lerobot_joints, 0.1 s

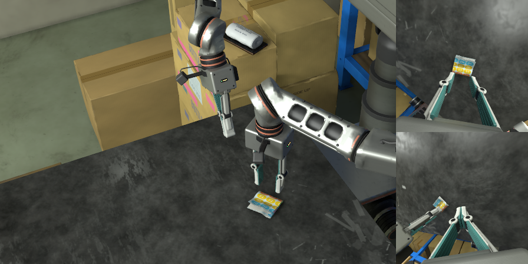R joints 85 13 -88 81 -110 82 -140, 570 54 121, -1 38 -93, 3 -93 -38, 0. L joints 74 39 -79 102 114 -114 135, 532 214 70, 0 0 -100, 59 -80 0, 44. Torso joints 291. Camera 988 1147 1227, -21 -70 -69, -93 36 -8
{"right_j1.pos": 85.4, "right_j2.pos": 13.4, "right_j3.pos": -88.2, "right_j4.pos": 80.8, "right_j5.pos": -109.8, "right_j6.pos": 82.2, "right_j7.pos": -139.9, "right_grip.pos": 0, "left_j1.pos": 74.1, "left_j2.pos": 39.1, "left_j3.pos": -78.9, "left_j4.pos": 102.2, "left_j5.pos": 114.5, "left_j6.pos": -113.6, "left_j7.pos": 135.4, "left_grip.pos": 31, "t1.pos": 290.7}

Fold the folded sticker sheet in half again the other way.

{"right_j1.pos": 85.4, "right_j2.pos": 13.4, "right_j3.pos": -88.2, "right_j4.pos": 80.7, "right_j5.pos": -109.8, "right_j6.pos": 82.2, "right_j7.pos": -140.0, "right_grip.pos": 28, "left_j1.pos": 80.7, "left_j2.pos": 42.1, "left_j3.pos": -79.5, "left_j4.pos": 106.3, "left_j5.pos": 123.0, "left_j6.pos": -117.5, "left_j7.pos": 139.2, "left_grip.pos": 58, "t1.pos": 291.0}
